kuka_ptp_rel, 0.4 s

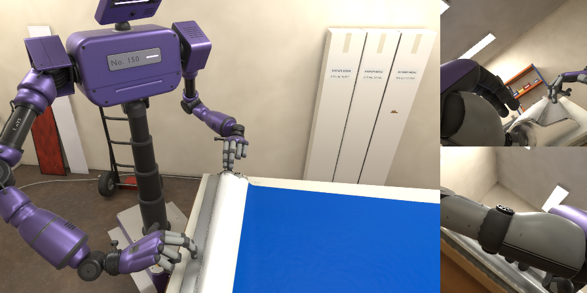R joints 52 42 -94 70 -146 -46 -155, 801 -180 907, 43 70 -57, 24 52 82, 74, tips 210 24 97, 39 124 219, 4 124 216, -16 59 116, -28 52 140. L joints -31 13 13 117 113 -50 -94, 485 275 956, 57 -59 -57, -43 38 -82, 52, tips 26 -65 218, 37 -143 220, 7 -144 219, -18 -75 98, -38 -74 89. Torso joints 656. Camera 1471 -507 1840, -69 51 -51, 60 80 -1

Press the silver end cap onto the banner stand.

R: GRIP(59.2)
R: SET_index({index_x -3.4, index_y 1.3, index_z 0.5})
R: SET_middle({middle_x -0.3, middle_y -1.1, middle_z -0.9})
L: GRIP(49.4)
